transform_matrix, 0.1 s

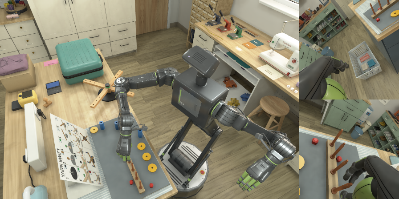R 539 -36 102, -1 0 -100, 75 67 -1, 20, tips 15 29 124, 24 64 125, 6 64 125, -10 40 66, -21 39 60. L 201 475 205, 0 1 -100, -98 17 0, 96, tips 15 12 123, 21 -106 124, 4 -106 125, -13 -107 122, -28 -104 102. Base. Camera 814 460 1150, -46 -52 -72, -75 66 0
right matrix: -0.666 0.746 -0.010 0.539 0.746 0.666 -0.002 -0.036 0.005 -0.009 -1.000 0.102; gripper: 0.020; thumb: 0.015 0.029 0.124; index: 0.024 0.064 0.125; middle: 0.006 0.064 0.125; ring: -0.010 0.040 0.066; little: -0.021 0.039 0.060
left matrix: -0.174 -0.985 -0.002 0.201 -0.985 0.174 0.005 0.475 -0.005 0.003 -1.000 0.205; gripper: 0.096; thumb: 0.015 0.012 0.123; index: 0.021 -0.106 0.124; middle: 0.004 -0.106 0.125; ring: -0.013 -0.107 0.122; little: -0.028 -0.104 0.102
base: 0.000 0.000 0.000

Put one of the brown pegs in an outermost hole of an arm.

right matrix: -0.666 0.746 -0.010 0.538 0.746 0.666 -0.002 -0.037 0.005 -0.009 -1.000 0.103; gripper: 0.012; thumb: 0.015 0.034 0.124; index: 0.024 0.061 0.125; middle: 0.006 0.059 0.125
left matrix: -0.174 -0.985 -0.001 0.201 -0.985 0.174 0.006 0.475 -0.006 0.002 -1.000 0.205
